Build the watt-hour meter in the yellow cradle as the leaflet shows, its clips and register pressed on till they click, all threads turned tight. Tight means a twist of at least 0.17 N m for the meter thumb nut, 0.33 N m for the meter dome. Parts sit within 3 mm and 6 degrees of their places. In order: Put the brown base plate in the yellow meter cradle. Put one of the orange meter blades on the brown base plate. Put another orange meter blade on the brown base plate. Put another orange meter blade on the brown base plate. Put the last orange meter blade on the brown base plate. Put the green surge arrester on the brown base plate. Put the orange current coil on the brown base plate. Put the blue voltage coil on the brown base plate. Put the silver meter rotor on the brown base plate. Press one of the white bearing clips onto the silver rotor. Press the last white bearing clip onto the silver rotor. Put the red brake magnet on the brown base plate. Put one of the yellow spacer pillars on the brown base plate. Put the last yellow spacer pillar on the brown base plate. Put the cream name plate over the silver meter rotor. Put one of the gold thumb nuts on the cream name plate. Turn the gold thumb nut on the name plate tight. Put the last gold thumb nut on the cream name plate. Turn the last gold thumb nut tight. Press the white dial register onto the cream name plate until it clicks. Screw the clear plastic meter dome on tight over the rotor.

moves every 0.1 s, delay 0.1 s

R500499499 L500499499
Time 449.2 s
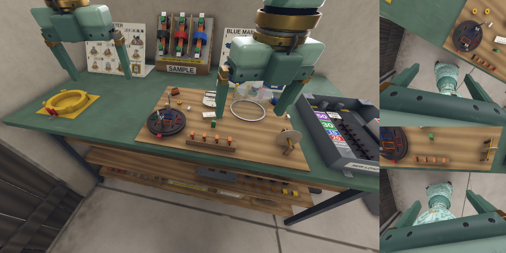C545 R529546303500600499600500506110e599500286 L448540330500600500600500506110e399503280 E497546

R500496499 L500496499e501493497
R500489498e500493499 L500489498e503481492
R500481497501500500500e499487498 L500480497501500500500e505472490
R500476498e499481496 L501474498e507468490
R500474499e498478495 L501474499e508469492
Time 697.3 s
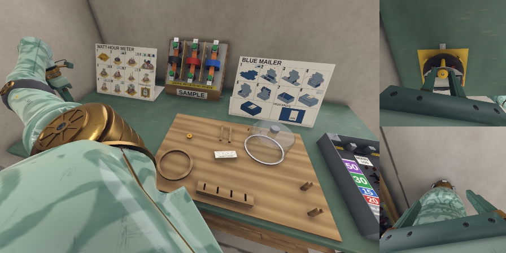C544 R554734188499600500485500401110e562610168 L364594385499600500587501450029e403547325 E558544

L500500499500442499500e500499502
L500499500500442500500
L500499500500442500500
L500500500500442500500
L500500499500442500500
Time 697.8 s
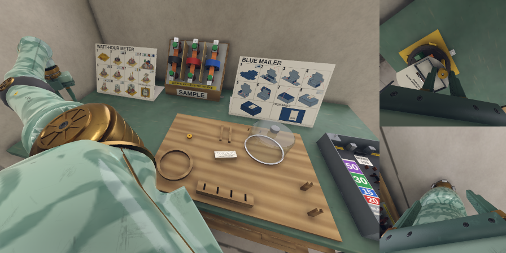C544 R554734188499600500485500401110e562610168 L364593385499600499576501565029e403546325 E558544

L500500500501441500500
L500499499500441500500
L500499499500442499500
L500500500501442500500
L500500500500447500500
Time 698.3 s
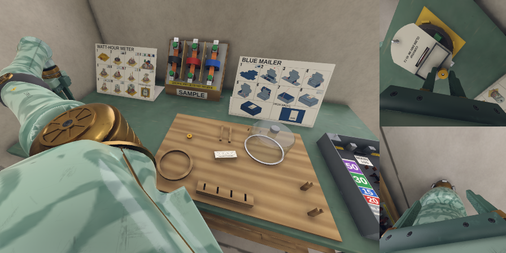C544 R554734188499600500485500401110e562610168 L364594385499600499474500597029e403544324 E558544

L500499500500455500500
L500499500500470500470
L500500499500487500500
hold
hold
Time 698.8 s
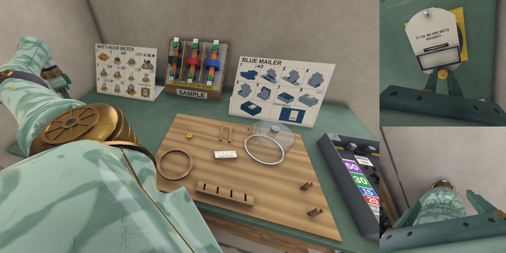C544 R554734188499600500485500401110e563610168 L364594385499600499425500566023e402542324 E558544

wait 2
L500500500500516500500
L500500500500533500500
L500500500500546500500
L500500499500555500500
L500500499500557500500
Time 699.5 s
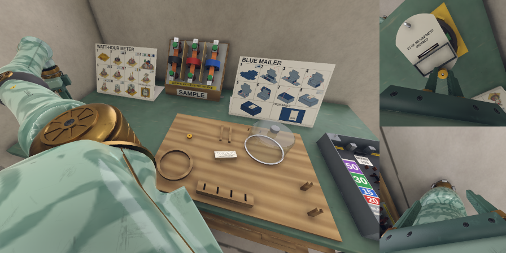C544 R554734188499600500485500401110e562610168 L364594385499600499461500592023e403543324 E558544

L500500499500558500500
L500500499500558500500
L500500499500558500500
L500500499500559500500
L500500499500559500500
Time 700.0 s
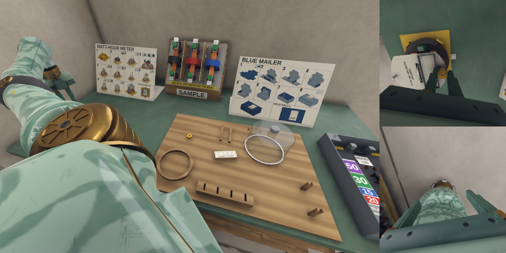C544 R554734188499600500485500401110e562610168 L364594385499600500565501576023e403545324 E558544

L500500499500558500500
L500500499500558500500
L500500499500558500500
L500500499500558500500
L500500499500558500500
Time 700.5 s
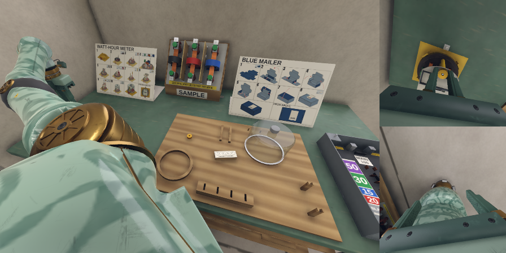C544 R554734188499600500485500401110e562610168 L364594385499600500597500474023e403547325 E558544

L500500499500559500500
L499500499500558500500
L499500499500558501500
L500500499500558501500
L499500499500559500500
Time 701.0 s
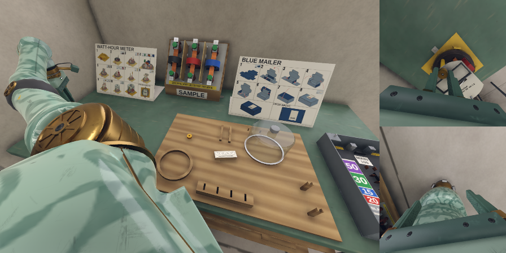C544 R554734188499600500485500401110e562610168 L364594385500600500519500402023e404548326 E558544

L499500499500558500500
L500500499500558500500
L500500499500558500500
L500500499500557500500
L500500499500549500500
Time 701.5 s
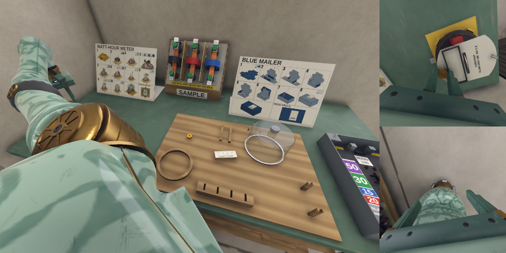C544 R554734188499600500485500401110e563610168 L364594385500600499420499440023e404549326 E558544

L500500499500538500500
L500500499500522500500
hold
hold
L500500499500500500510
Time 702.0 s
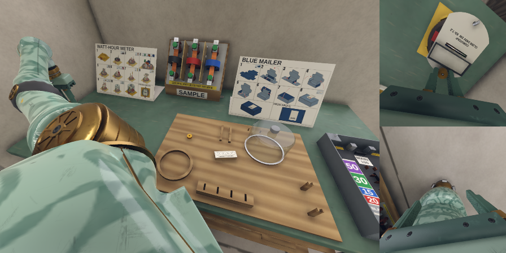C544 R554734188499600500485500401110e563610168 L364594385500600499400500495023e405549326 E558544

L500500499500500500507
hold
hold
L500499501500497500500
L500499500500484500500
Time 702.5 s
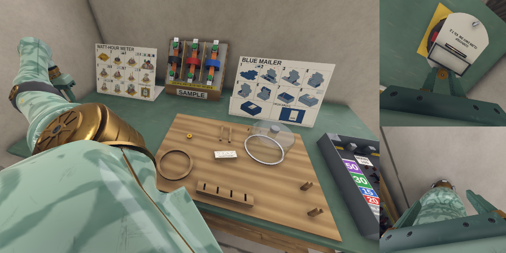C544 R554734188499600500485500401110e562610168 L364594385500600499400500495030e405550326 E558544

L500499500500469500500
L500499500500455500500
L500499500500446500500
L499500499500442500500
L500500499500442500500
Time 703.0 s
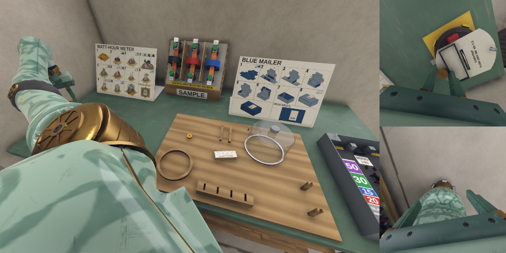C544 R554734188499600500485500401110e562610168 L364594385500600499417500443030e405549326 E558544

L500499500500442500500
L500499500500442500500
L501500500500442500500
L500500500500442500500
L500499500500442500500
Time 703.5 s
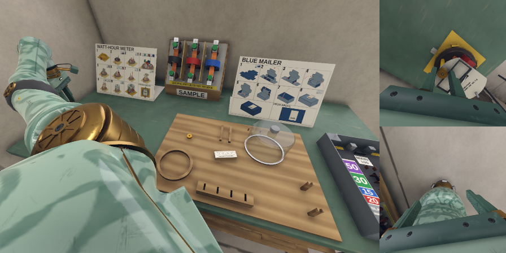C544 R554734188499600500485500401110e562610168 L364594385500600500526500403030e404548325 E558544

L500499500500442500500
L500500499500442500500
L500500499500442499500e500500502
L500499500500441499500
L501500500500442500500
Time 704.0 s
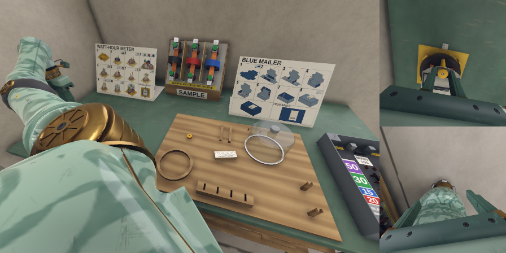C544 R554734188499600500485500401110e562610168 L364594385499600500598500481030e403547325 E558544

L500500500500442500500
L500499499500442500500
L500499500500442500500
L500500500500442500500
L500500500500441500500
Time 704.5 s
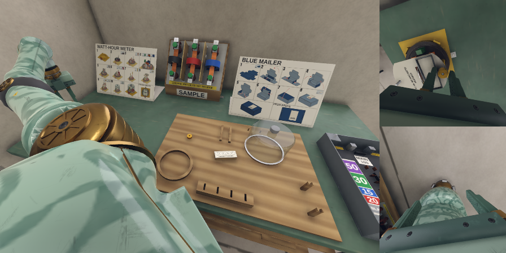C544 R554734188499600500485500401110e562610168 L364594385499600499560501580030e403546325 E558544

L500500499500441500500
L500499499501442500500
L500499500501444500500
L500500500500451499500
L500500500500462499470
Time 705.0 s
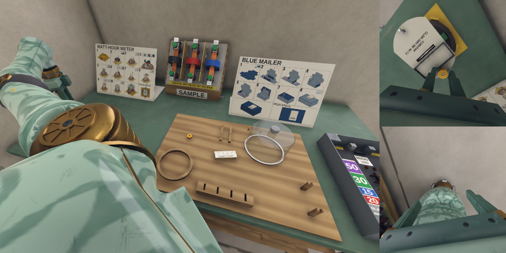C544 R554734188499600500485500401110e562610168 L364594385499600500454500589030e402544324 E558544

L500499500500478500500
hold
hold
hold
hold
L500499499500516500500
